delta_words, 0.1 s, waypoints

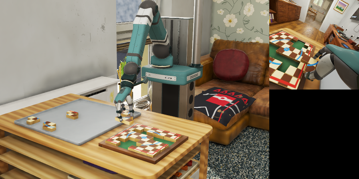R -39 534 1442, 20 96 -19, -68 -1 -73, 37, tips 15 11 125, 16 81 126, 7 44 65. Base. Camera 610, 0 27 96, 100 0 0

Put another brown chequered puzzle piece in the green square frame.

R right 76 down 22 near 42 ccw 8 close 15t501507500i500494500m500500500 B500500500
